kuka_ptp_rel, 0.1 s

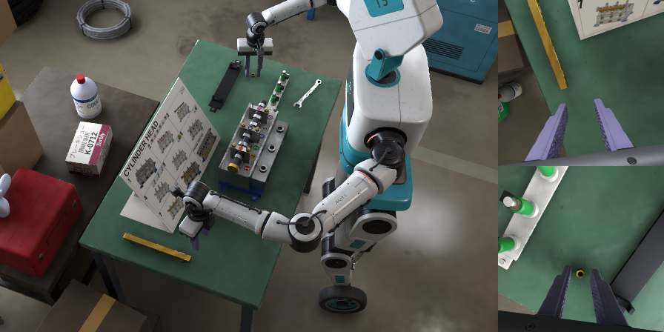R joints 66 67 -84 91 -100 74 107, 449 -416 820, 1 -1 -100, 99 15 0, 32. L joints 82 50 -84 71 86 -88 -5, 550 376 921, -1 -1 -100, -43 -90 1, 45. Torso joints 398. Base. Camera 401 1168 2517, 1 -56 -83, -100 -8 4

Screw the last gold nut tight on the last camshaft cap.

R: PTP_REL {A1 -0.15, A2 -0.10, A3 -0.05, A4 -0.17, A5 -0.05, A6 -0.19, A7 -0.05}
